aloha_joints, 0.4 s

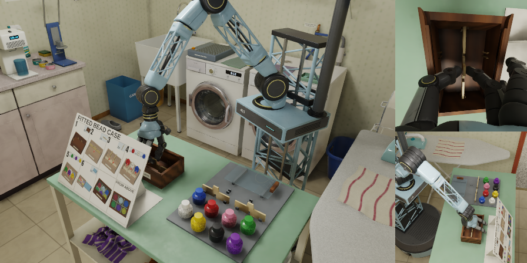R joints 22 35 21 110 -1 35 -24, 684 -7 884, 3 19 -98, 93 34 10, 5, tips 0 -10 175, 30 105 171, 0 18 180, -30 105 171. Torso joints 469. Camera 1099 1035 1670, -45 -74 -51, -86 51 1
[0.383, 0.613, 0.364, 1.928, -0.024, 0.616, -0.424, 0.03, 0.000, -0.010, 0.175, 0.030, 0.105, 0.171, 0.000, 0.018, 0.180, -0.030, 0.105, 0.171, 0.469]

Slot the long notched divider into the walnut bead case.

[0.401, 0.597, 0.367, 1.966, -0.021, 0.604, -0.437, 0.00, 0.000, -0.009, 0.175, 0.030, 0.105, 0.171, 0.000, 0.005, 0.175, -0.030, 0.105, 0.170, 0.469]
